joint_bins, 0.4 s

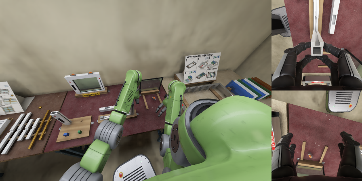R joints 40 -38 80 76 107 163 -23, 327 -406 161, 0 0 -100, 0 100 0, 126, tips 18 -74 147, 18 74 147, -18 74 147, -18 -74 147. L joints -46 30 43 40 121 145 -27, 473 -199 208, 2 0 -100, 97 -25 2, 19, tips 19 17 146, 18 -18 145, -18 -5 142, -18 5 142. Torso joints 771. Base. Camera 104 -36 796, 60 -29 -75, -43 -90 0

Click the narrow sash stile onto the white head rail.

128 129 127 128 128 128 128 255 128 128 128 128 128 128 128 128 128 128 128 128 128 129 128 127 128 128 128 14 128 150 139 128 97 145 128 108 141 128 148 141 128 128 128 128
